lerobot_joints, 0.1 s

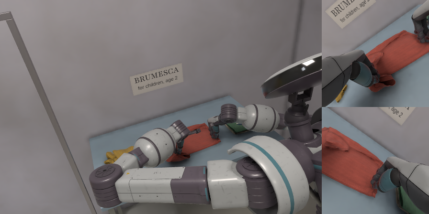R joints 73 34 -56 116 23 -94 64, 702 -75 38, 0 -1 -100, 99 -10 0, 0, tips 21 56 153, 32 65 155, 5 59 153. L joints 107 57 -94 122 43 -66 70, 681 182 65, -1 0 -100, -100 10 1, 0, tips 21 -51 153, 31 -61 154, 7 -60 154. Torso joints 421. Base. Camera -309 608 1030, 80 -29 -53, -42 -90 -13
{"right_j1.pos": 72.8, "right_j2.pos": 34.2, "right_j3.pos": -56.0, "right_j4.pos": 116.0, "right_j5.pos": 22.7, "right_j6.pos": -93.8, "right_j7.pos": 64.1, "right_grip.pos": 0, "right_thumb_x.pos": 20.8, "right_thumb_y.pos": 56.0, "right_thumb_z.pos": 152.5, "right_index_x.pos": 31.9, "right_index_y.pos": 64.6, "right_index_z.pos": 155.2, "right_middle_x.pos": 5.1, "right_middle_y.pos": 58.7, "right_middle_z.pos": 152.9, "left_j1.pos": 107.0, "left_j2.pos": 57.4, "left_j3.pos": -94.3, "left_j4.pos": 121.7, "left_j5.pos": 42.7, "left_j6.pos": -65.6, "left_j7.pos": 70.1, "left_grip.pos": 0, "left_thumb_x.pos": 21.4, "left_thumb_y.pos": -50.8, "left_thumb_z.pos": 153.3, "left_index_x.pos": 30.8, "left_index_y.pos": -60.5, "left_index_z.pos": 154.3, "left_middle_x.pos": 6.9, "left_middle_y.pos": -59.9, "left_middle_z.pos": 154.3, "t1.pos": 421.0, "forward.pos": 0.0, "left.pos": 0.0, "turn_left.pos": 0.0}

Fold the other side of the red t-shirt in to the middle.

{"right_j1.pos": 72.9, "right_j2.pos": 34.2, "right_j3.pos": -55.9, "right_j4.pos": 115.8, "right_j5.pos": 22.7, "right_j6.pos": -93.7, "right_j7.pos": 64.0, "right_grip.pos": 0, "right_thumb_x.pos": 21.8, "right_thumb_y.pos": 52.0, "right_thumb_z.pos": 153.5, "right_index_x.pos": 29.9, "right_index_y.pos": 64.6, "right_index_z.pos": 155.2, "right_middle_x.pos": 6.1, "right_middle_y.pos": 64.7, "right_middle_z.pos": 154.9, "left_j1.pos": 107.1, "left_j2.pos": 57.0, "left_j3.pos": -94.0, "left_j4.pos": 121.1, "left_j5.pos": 43.0, "left_j6.pos": -65.6, "left_j7.pos": 69.8, "left_grip.pos": 0, "left_thumb_x.pos": 25.3, "left_thumb_y.pos": -83.4, "left_thumb_z.pos": 138.0, "left_index_x.pos": 27.8, "left_index_y.pos": -38.4, "left_index_z.pos": 143.9, "left_middle_x.pos": 6.7, "left_middle_y.pos": -49.7, "left_middle_z.pos": 148.5, "t1.pos": 420.9, "forward.pos": 0.0, "left.pos": 0.0, "turn_left.pos": 0.0}
